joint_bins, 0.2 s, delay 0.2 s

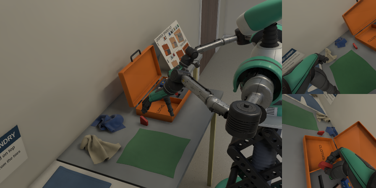R joints 69 59 -79 106 72 -45 2, 503 -159 909, 3 0 -100, 71 71 2, 9, tips 15 35 125, 23 60 125, 6 59 125, -10 43 56, -22 42 51. L joints 37 96 -27 134 72 -63 47, 412 301 1062, 0 0 -100, -100 2 0, 96, tips 15 12 123, 21 -106 124, 4 -106 125, -13 -107 122, -28 -104 102. Torso joints 298. Base. Camera -42 1355 1838, 39 -77 -51, -91 -42 -6

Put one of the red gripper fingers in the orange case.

123 143 131 135 110 128 159 0 128 128 128 128 128 128 128 128 128 128 128 128 128 128 128 128 128 128 128 128 128 128 255 128 128 128 128 128 128 128 128 128 128 128 128 128 128 128 128 128 128 128
